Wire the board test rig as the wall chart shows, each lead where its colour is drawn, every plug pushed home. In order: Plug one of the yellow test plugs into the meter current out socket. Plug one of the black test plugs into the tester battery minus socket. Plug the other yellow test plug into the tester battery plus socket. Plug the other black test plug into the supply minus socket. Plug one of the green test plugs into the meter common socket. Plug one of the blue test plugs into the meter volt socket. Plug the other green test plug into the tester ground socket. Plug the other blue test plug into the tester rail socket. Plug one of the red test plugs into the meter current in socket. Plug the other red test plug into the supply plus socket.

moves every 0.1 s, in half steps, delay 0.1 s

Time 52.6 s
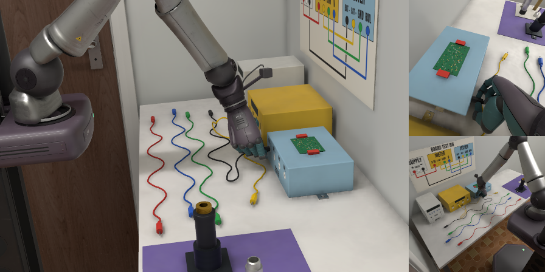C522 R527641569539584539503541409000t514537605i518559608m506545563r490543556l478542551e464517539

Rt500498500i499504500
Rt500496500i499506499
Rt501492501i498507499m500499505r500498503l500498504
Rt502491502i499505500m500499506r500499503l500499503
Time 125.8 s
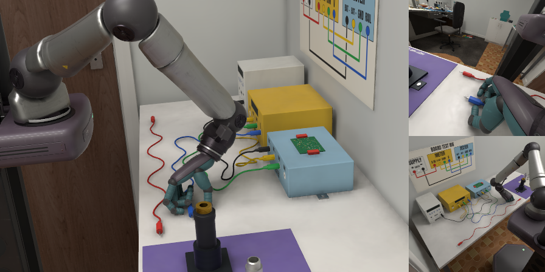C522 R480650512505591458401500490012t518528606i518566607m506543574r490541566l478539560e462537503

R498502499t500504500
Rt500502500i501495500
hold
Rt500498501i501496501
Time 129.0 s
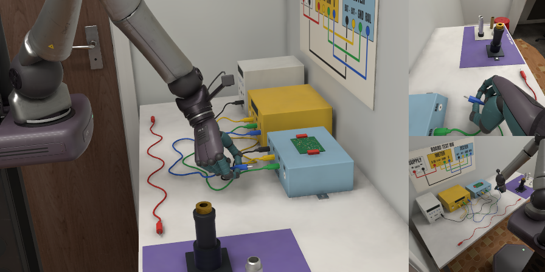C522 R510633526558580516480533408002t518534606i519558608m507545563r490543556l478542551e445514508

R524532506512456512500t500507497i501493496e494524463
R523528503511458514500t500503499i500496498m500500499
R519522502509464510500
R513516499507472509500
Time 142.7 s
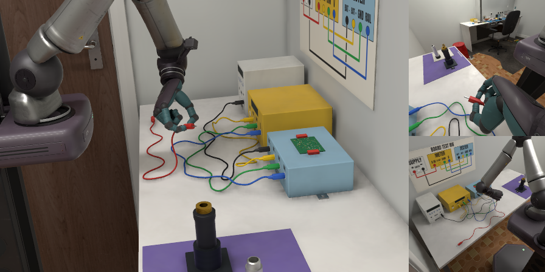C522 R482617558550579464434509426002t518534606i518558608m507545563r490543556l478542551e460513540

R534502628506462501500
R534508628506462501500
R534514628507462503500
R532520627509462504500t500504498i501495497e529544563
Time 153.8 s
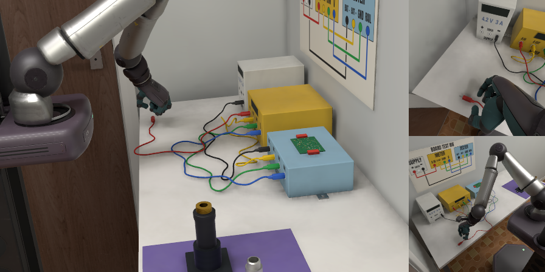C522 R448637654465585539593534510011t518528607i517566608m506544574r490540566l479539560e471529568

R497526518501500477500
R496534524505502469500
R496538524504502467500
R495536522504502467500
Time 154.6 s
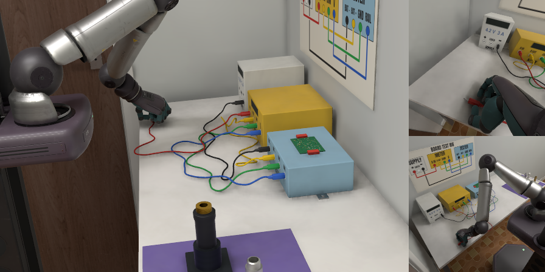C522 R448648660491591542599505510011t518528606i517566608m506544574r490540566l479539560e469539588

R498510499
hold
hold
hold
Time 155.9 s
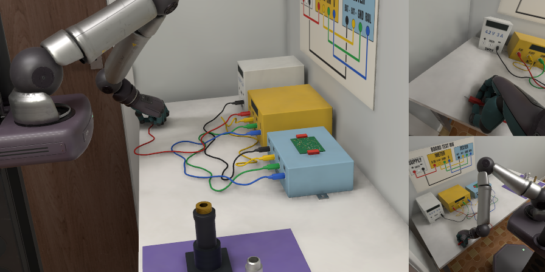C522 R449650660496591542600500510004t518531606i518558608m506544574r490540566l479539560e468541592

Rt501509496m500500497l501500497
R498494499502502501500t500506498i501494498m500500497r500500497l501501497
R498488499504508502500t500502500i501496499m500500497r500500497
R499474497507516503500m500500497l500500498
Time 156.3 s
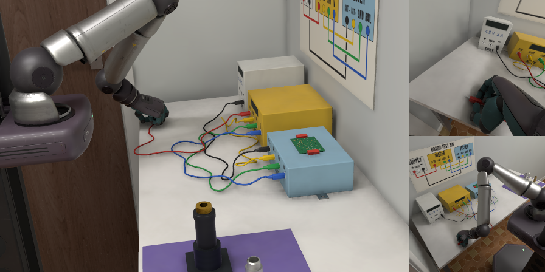C522 R448650660496591542600500510001t518534605i518558607m506544571r490540562l479539557e468541592

R501460498511526505500m500500497r500500497l500500498e502490490
R504446500516534509500m500500497l500500498
R512438503518540510500
R521432507518542510500m500500497r500501498l500501498
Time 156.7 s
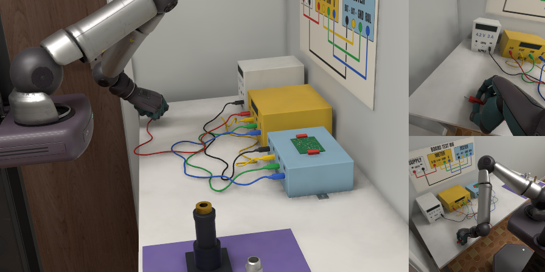C522 R449643660500587549600504494002t518534606i519558608m506544566r490540559l479540554e469540590

R528432510518544508500
R537434514517544507500
R545438517517546507500m500501499r499501499l500501499
R550444520515546506500
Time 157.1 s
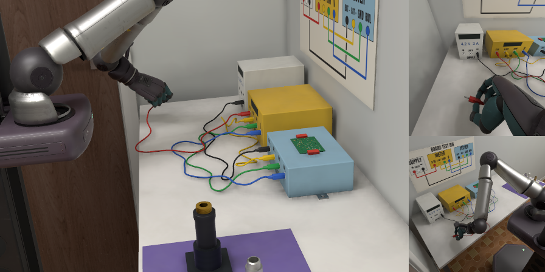C522 R455631663509582556595511469002t518534606i519558608m506544564r491541557l478541552e468535587

R556448522515546506500e502498494
R561456524512546507500
R567464527512546507500
R572474529509546508500
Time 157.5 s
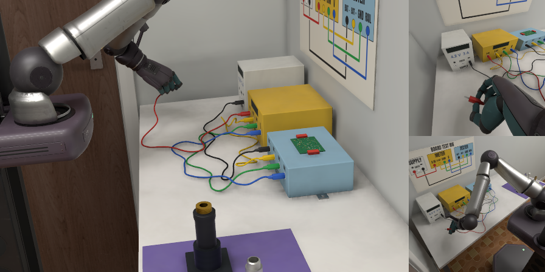C522 R464624666520579559584517449002t518534606i519558608m506545563r490542557l478542552e468534586

R573486532509546510500
R576498531506546511500
R574512530505546513500
R572526529505546513500
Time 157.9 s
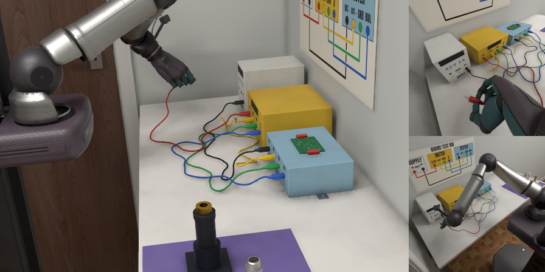C522 R479621673532577555564525427002t518534606i519558608m506545563r490542557l478542552e469537588

R569538528504544515500
R563550525505544518500
R558558521506542520500
R551562518506542520500t501503499r500501499
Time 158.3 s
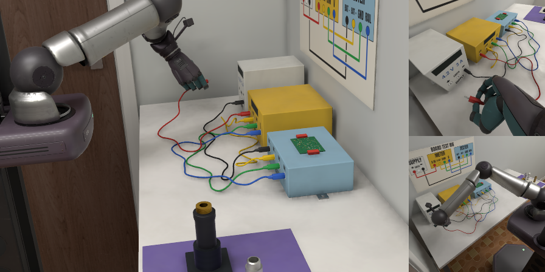C522 R491628677538580547539532414002t518534606i519558608m506545563r490542557l478542552e469547595

R542560514506540520500t501504498i500494497
R533550510508534517500t502505498
R524536504507526514500t501504498i501495497m500500499
R515520500505516509500t501503499i501496498
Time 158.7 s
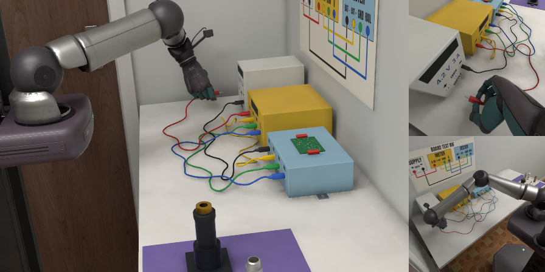C522 R498638680539582542516539409002t519534606i518558608m506545563r490543556l478542551e469558600

hold
hold
R499498497500502500500
hold
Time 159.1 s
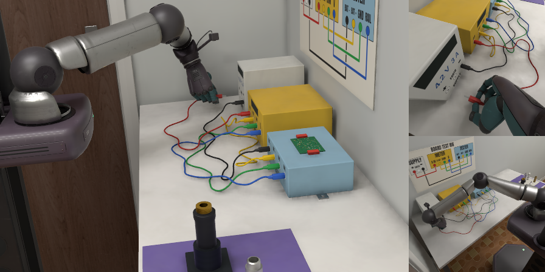C522 R500640680538583541510541409002t519533606i519558608m506545562r490543556l478542551e469561601

hold
R509500500500498500500
R522500501
R539500501501496498500
R547500503501494498500
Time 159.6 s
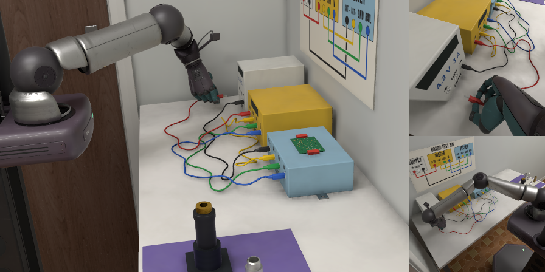C522 R501640680538583541510540409002t519533606i519558608m506545562r490543556l478542551e469561601

R545500502
R539500501501496498500
R530498500
R522498501
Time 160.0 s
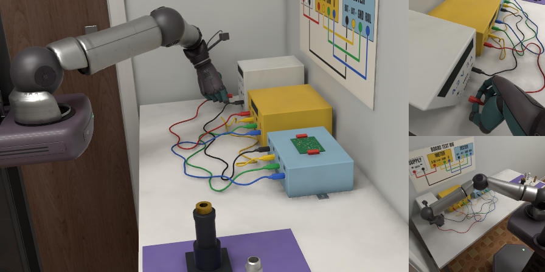C522 R509641681538583542512541409002t519533606i519558608m506545562r490543556l478542551e469563601

R513498499501500498500
R509498500
hold
Rt501504498i501495497
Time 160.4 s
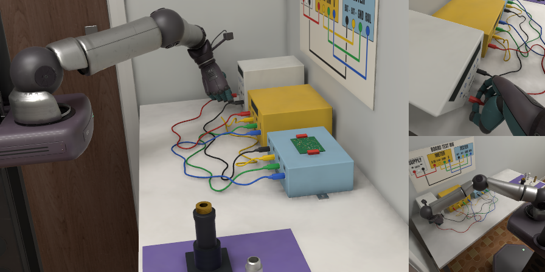C522 R512641681538582542513541410002t519534606i519558608m506545562r490543556l478542551e469564602

Rt501505498i501494497
Rt501506497i501493496
Rt501507497i501492496
Rt501508496
R507496499t502516491i503485490m500500501r500500501
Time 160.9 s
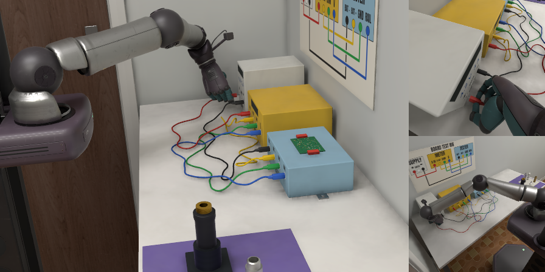C522 R512641681538582542513541410002t518534606i518557607m506545562r490543556l478542551e469564602

R515496500t504525484i506477483m500500502
R523496503t504527481i506475479m500500501
R528494506t505528481i507474479r500501500
R530494506i507473479m500500499r500501499
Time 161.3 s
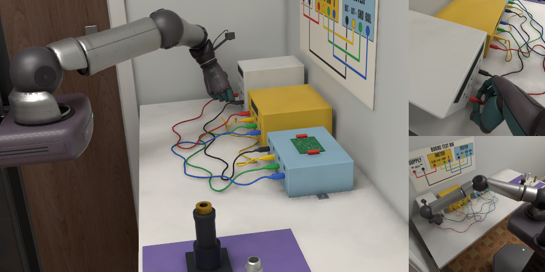C522 R513641681538582542513541410001t518535605i518557607m506545564r490543557l478542551e469565602

R536490507t505526482i507473478
R536490507t505526481
R528494506
R518496499t506524483
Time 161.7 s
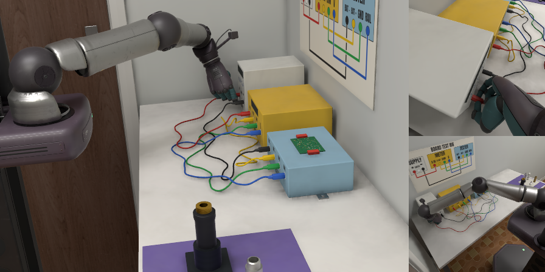C522 R516641683538582542513541409000t516539603i518560607m506545563r490543556l478542551e467567605

R500498489
R494500484
R494500484
hold
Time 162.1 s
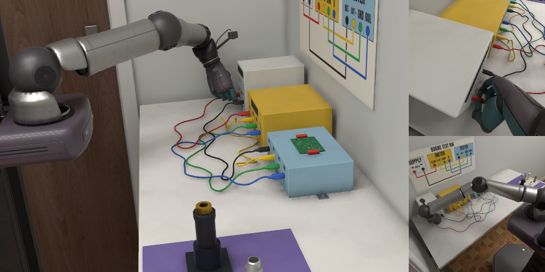C522 R515641683539582543513541410000t516539604i518561607m506545563r490543556l478542551e468566604

hold
hold
R500498491
Rt504520486i505477485
Rt501507496i501491496
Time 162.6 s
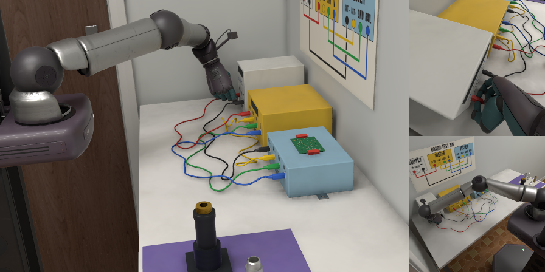C522 R515641682538582543513541410000t516538604i518559607m506545563r490543556l478542551e469565603

Rt500499500i500501500
Rt500498500i499504500
Rt500496500i499505499
Rt501493501i500507499m500499505r500498503l500499501
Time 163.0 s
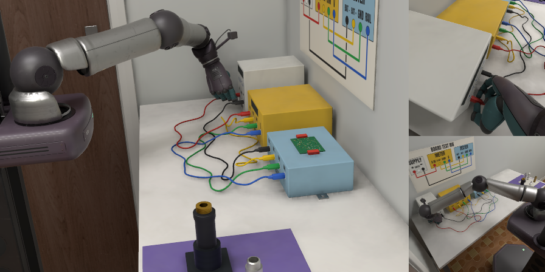C522 R515641682538582543513541410002t516535605i518561608m506545563r490543556l478542551e469565603

Rt501492502i499504500m500498507r500499503l501498505
Rt502493501i500502500m500498508r500498506l500499504
R496498498t501498500m500500506r500499503l500499503
R488498497t500501500m500501504r500500502l500500502
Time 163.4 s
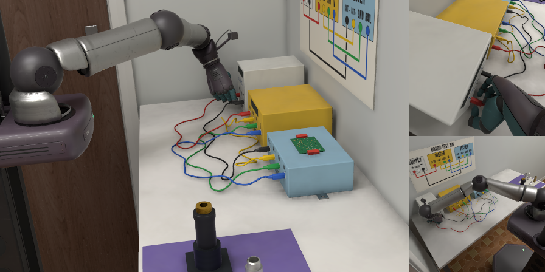C522 R515641681538582542513541410013t517526606i517566607m506542571r490541561l478540555e469565602

R477498497r500500502
R469496495l501500502
R469498495t500501500m500500501r500500502
R478498495r500500502l500500502
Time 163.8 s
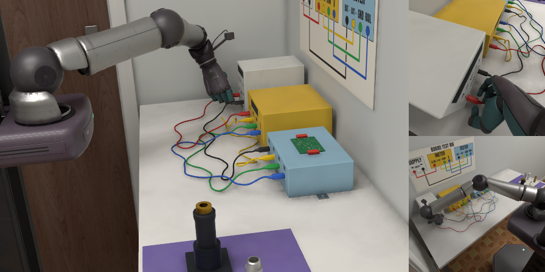C522 R512641681538582542513541410013t517527607i518566607m506544573r490541563l478540557e469564602

Rr500500502
hold
Rr500499501
Rr500499501l501499501
hold
R494494498t499491501i499508500
R490488493
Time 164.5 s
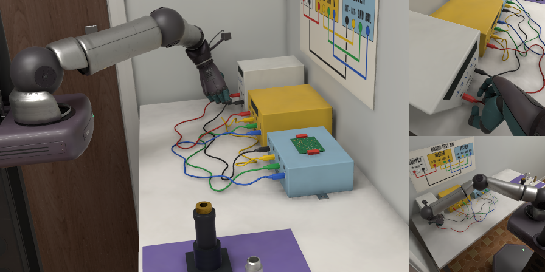C522 R510641681538582542513541410012t517528606i518566607m506543574r490540566l479539560e469563601

R480474487
R469458476t500498499e514474473
R456444466e515458465
R449434456498498499500e515448454
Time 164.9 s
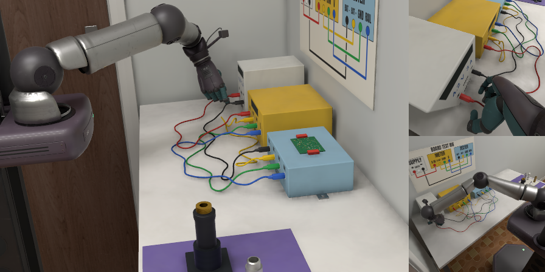C522 R508639680538582543513541410024t516519607i517574607m506543574r490540566l479539560e470560599

R446432448499492497500e514436447
R447436436497484492500
R450444424497476488500
R455452413495470482500
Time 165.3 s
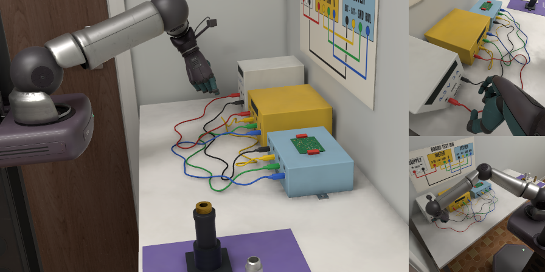C522 R499627671538581544518540410024t517520606i517574607m506543574r490540566l479539560e473550590

R459458408494464480500
R459462408492462479500
R465468419493466482500
R472474438495474487500
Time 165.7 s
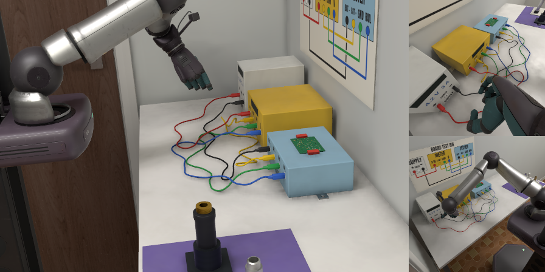C522 R493620659538579548536535414024t517520606i517574607m506543574r490540566l479539560e474537576

R483484460497484492500
R490490478
hold
hold
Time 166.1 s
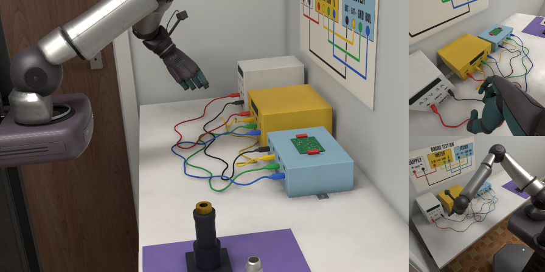C522 R488616649537577551551529419024t517520606i517574607m506543574r490540566l479539560e472530568

hold
hold
hold
hold
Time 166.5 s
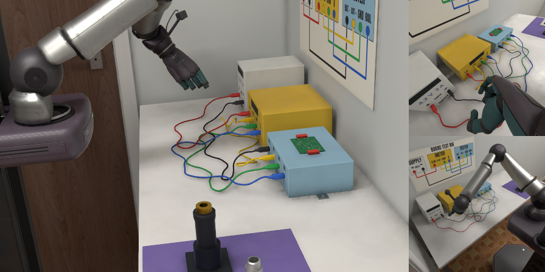C522 R488616649537578551551529419024t517520606i517574607m506543574r490540566l479539560e472530568

hold
hold
hold
hold
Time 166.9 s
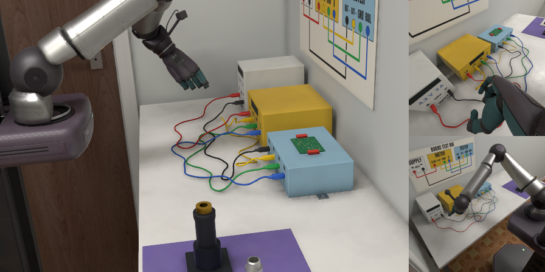C522 R488616649537578551551529419024t517520606i517574607m506543574r490540566l479539560e472530568

done
